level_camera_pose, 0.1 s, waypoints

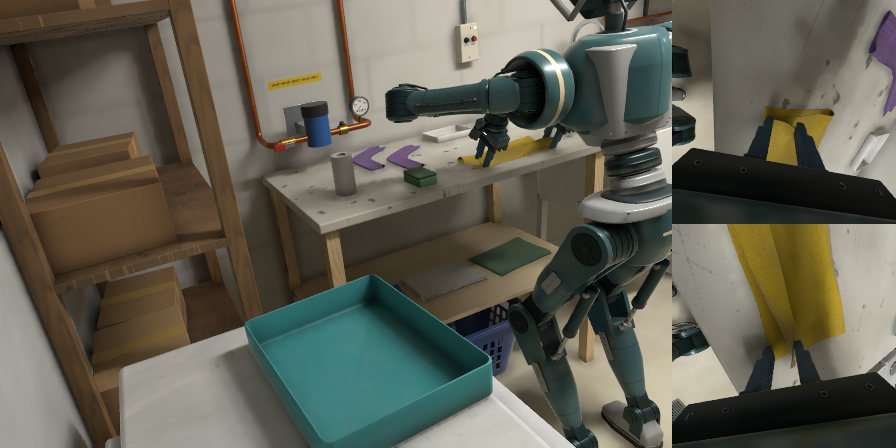R 624 484 1647, -17 88 44, -32 -48 82, 28. L 385 484 1551, -17 88 44, -33 -47 82, 30. Base. Camera 1390, -5 38 92, 99 14 0
R656621662483588544468452582028 L596621638483588544467453582030 B500500500

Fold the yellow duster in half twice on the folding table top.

R656621662483588544468453582031 L596621638483589543467453582032
